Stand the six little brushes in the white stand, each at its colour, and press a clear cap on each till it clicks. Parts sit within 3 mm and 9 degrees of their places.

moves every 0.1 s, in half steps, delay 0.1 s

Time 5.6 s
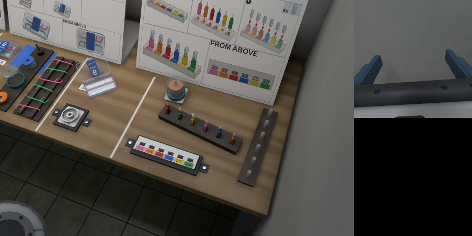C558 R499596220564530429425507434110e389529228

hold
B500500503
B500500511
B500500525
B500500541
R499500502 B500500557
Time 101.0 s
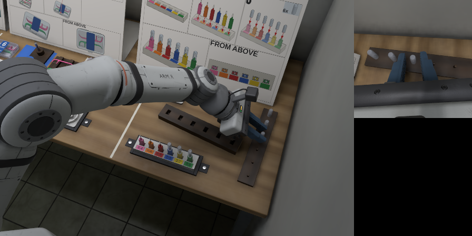C558 R552684348571568484479500402024e450590311

R500500500
R500498500500500500476
R500500500
hold
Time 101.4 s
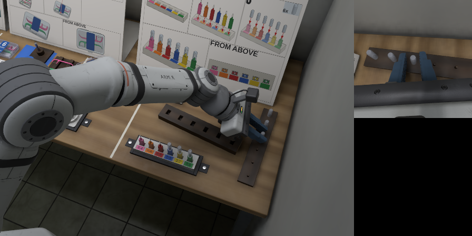C558 R552684348571568485479500402013e450591311

hold
hold
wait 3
R500488500
R498474498
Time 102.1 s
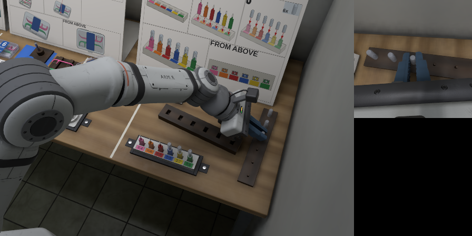C558 R552683348571568485479500402009e449590311

R484450497
R463436495502502500500
R435434491500504500500
R413444485500508500500
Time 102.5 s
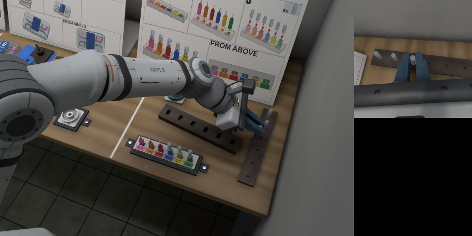C558 R543671347571568484478500403009e442583307

R398460484500510500500
R390472483500510500500
R388488483500508500500
R386498483500508502500
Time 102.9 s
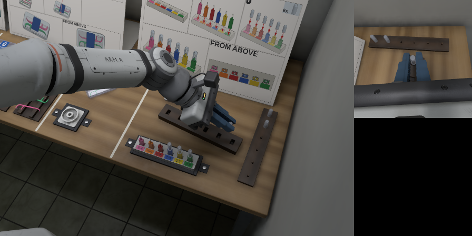C558 R521666344571568480472501404009e428574301

R386504483500510502500
R386506483498510502500
R388506483498510500500
R394504482500508500500
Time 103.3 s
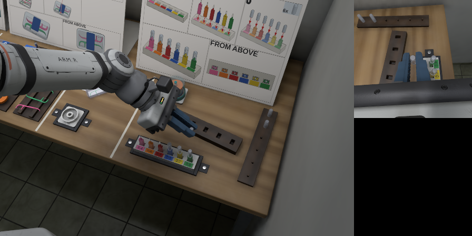C558 R501667341569568476467500406009e416569297

R413504485500506502500
R437502489500506502500
R467502495
R488502499
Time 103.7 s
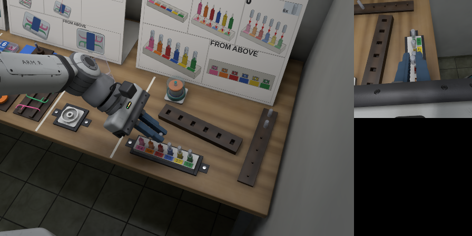C558 R488667338568568473463500407009e410567294

hold
hold
hold
R500506500
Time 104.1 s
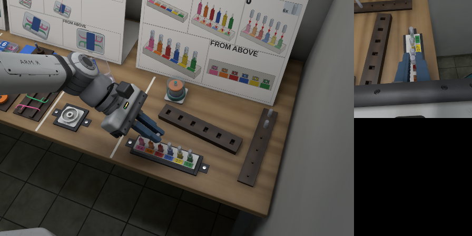C558 R488667338568568473463500407009e410567294

R500514502
R500524502
R500528500
R500526498
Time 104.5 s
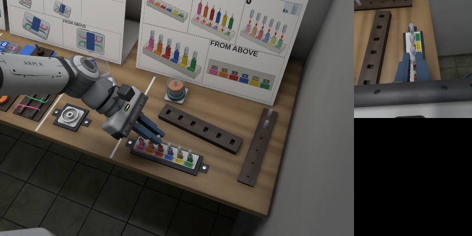C558 R488671339568568473463500407009e411568296

R500522500
R500516500
R500510500
R500504500
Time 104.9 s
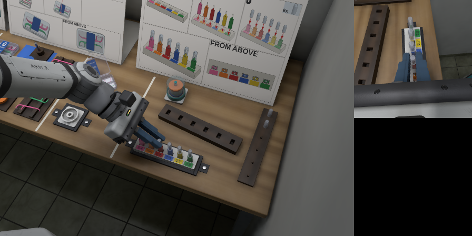C558 R488674338568568473463500407009e413569298

hold
hold
hold
R500508500
R502510500
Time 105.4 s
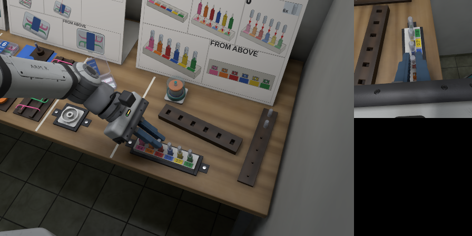C558 R488675339569568473463500407009e413569298

R502514498
R502516498
hold
hold
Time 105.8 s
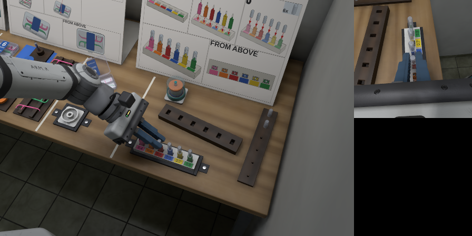C558 R488675338569567473463501407009e413569299

R502506500
R500496500
R500492500
R500492500
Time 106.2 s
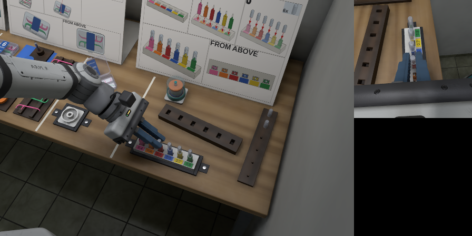C558 R488674338568568473463500407009e412569298

R500500500
R500508500
R500508500
R500504500
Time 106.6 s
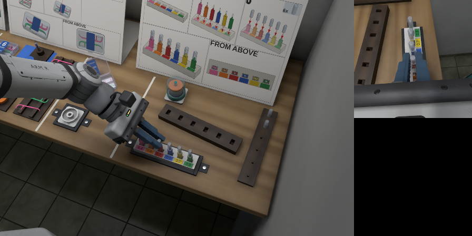C558 R488675338568568473463500407009e413569298

hold
hold
R500502500500500500510
R500500500500500500506
hold
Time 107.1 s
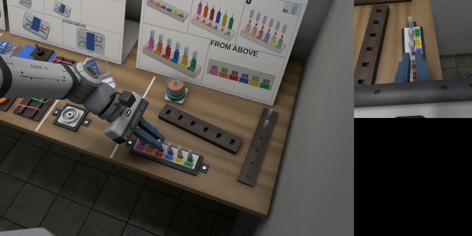C558 R488675338568568473463500407015e413569298

hold
hold
hold
R500476500
R506456502
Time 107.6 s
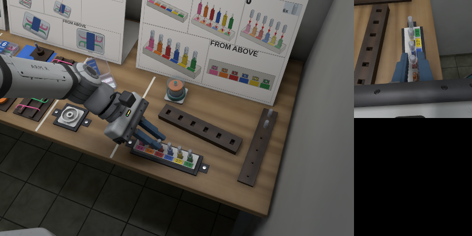C558 R488672339568568473463500407015e412568298

R535452509500498500500
R570468520500496500509
R597484528500494500500
R603494530500492500500
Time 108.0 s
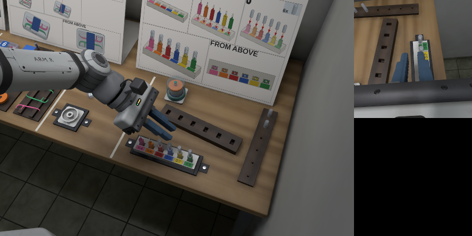C558 R502666343569568475466500406020e415569297

R603498530500492500500
R605500534500492500500
R605502534500490498500
R605506532500490498500
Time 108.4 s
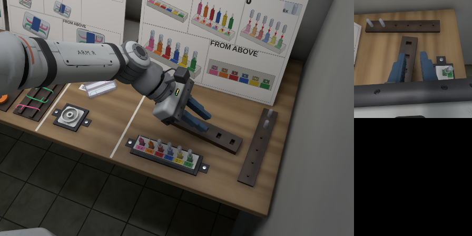C558 R520666348570568479471500404024e427575304

R603514530500492498500
R601524530500492500500
R595536531500492500500
R586542527500492498500
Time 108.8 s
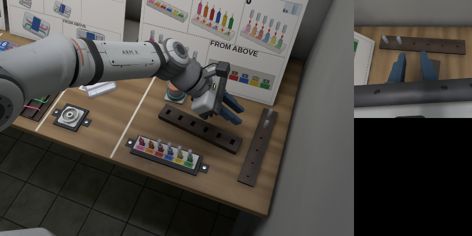C558 R540671354570569482476500403024e440584310

R568538523502494498500
R549528516502494498500
R525514510
R508506503
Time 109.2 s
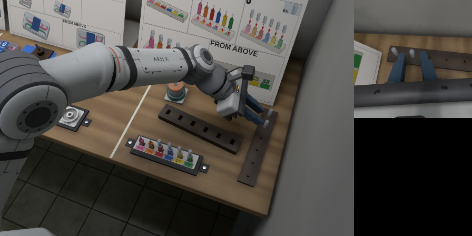C558 R551677358572568485479500402024e447591314

R500500500500500500500
hold
R500500500
R506508500
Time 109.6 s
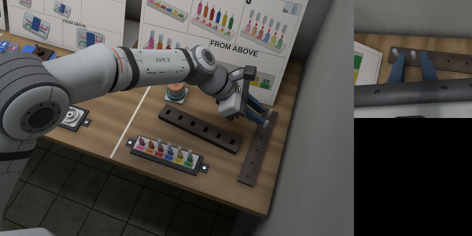C558 R551677358572568485479500402024e447591314

R518522497
R526532494
R524534494
R516526497
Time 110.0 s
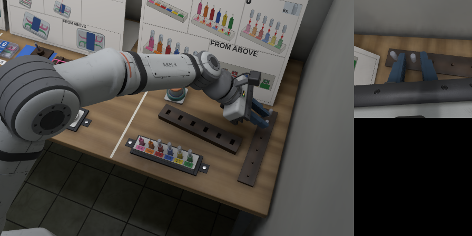C558 R556683357572568485479500402024e451594315

hold
hold
hold
R500500500500500500476
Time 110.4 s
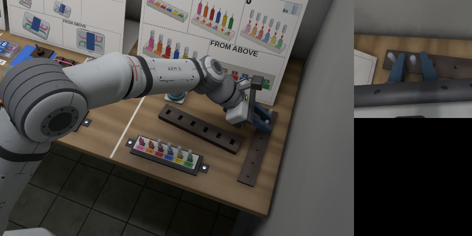C558 R556684357572568485479500402024e452596315

hold
hold
hold
hold
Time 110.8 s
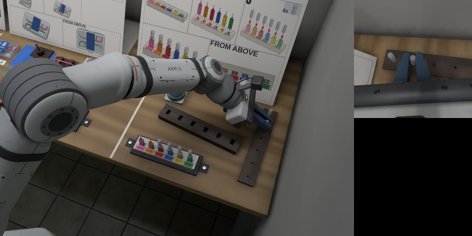C558 R556684357572568485479500402009e452596315

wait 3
R500488500
R498474498
R484452495
R465436491500502500500
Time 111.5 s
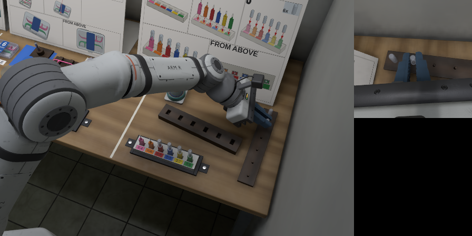C558 R556681357572568485479500402009e450593314

R437432487500504500500
R412444483500506500500
R398462478498508500500
R394474476498508502500
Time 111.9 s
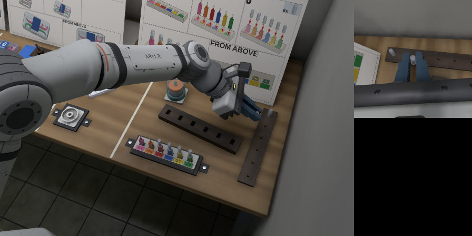C558 R540668353572568483476500403009e438582309

R392488477500508502500
R388496477500508502500
R386502477500508500500
R388504475500508500500
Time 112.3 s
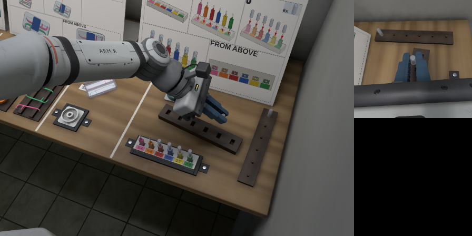C558 R520666349570568480472500404009e425574303

R388504475500508502500
R388504475500508502500
R390504477498508502500
R396506478498508502500
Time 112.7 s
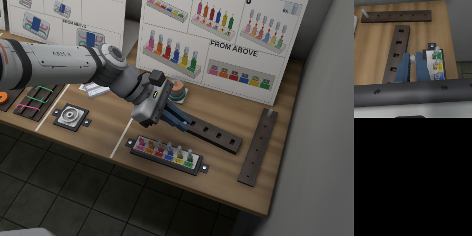C558 R495666344569568476467500406009e414568297

R414504483
R439504487500504500500
R467502493
hold
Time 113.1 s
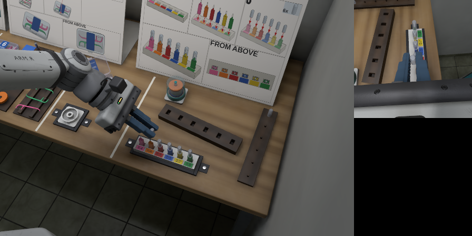C558 R482667341569568474464500407009e408567294

hold
hold
R500508500
R498516500
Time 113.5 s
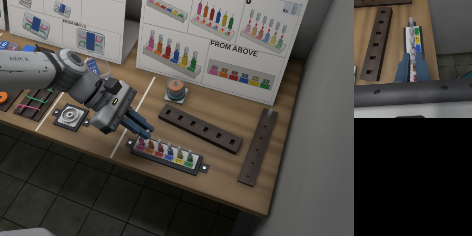C558 R482667341568568473464500407009e408567294

R498524500
R500526500
R500526500
R500522500
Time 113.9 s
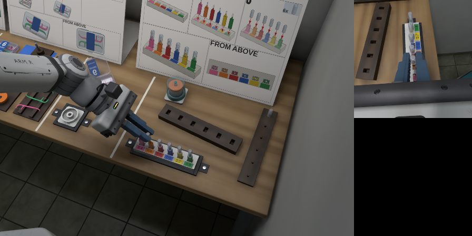C558 R481672341568568473464500407009e410568297

R500516500
R500510500
hold
R500504500500500502500
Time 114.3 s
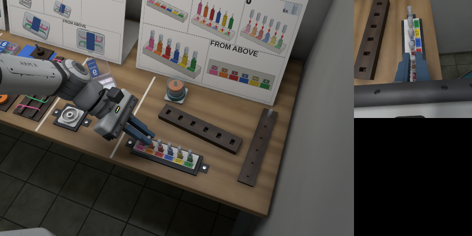C558 R481674341569568473464500407009e410568299

hold
hold
hold
R500506500
R502510500
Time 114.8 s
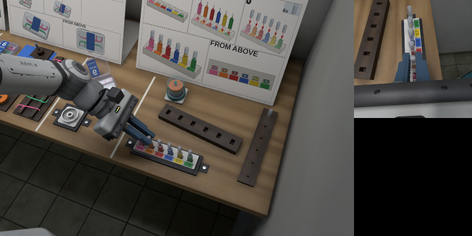C558 R481675341568568473464500407009e410568299

R502514500
R502518500
hold
R502516500
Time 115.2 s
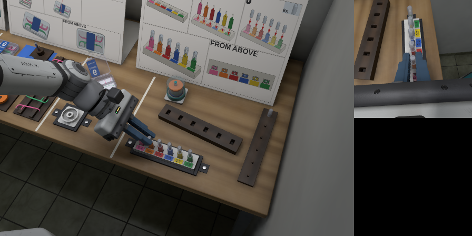C558 R482675341569567473464500407009e411569300

R500506498
R498496498
R498492500
R500492500
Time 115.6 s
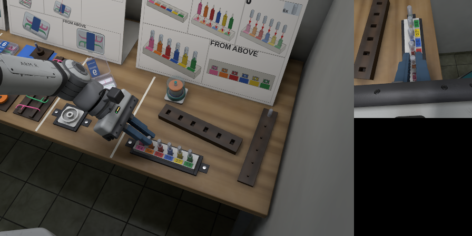C558 R481674341568568473464500407009e410568298

R500500500
R500508500
R498508500
hold
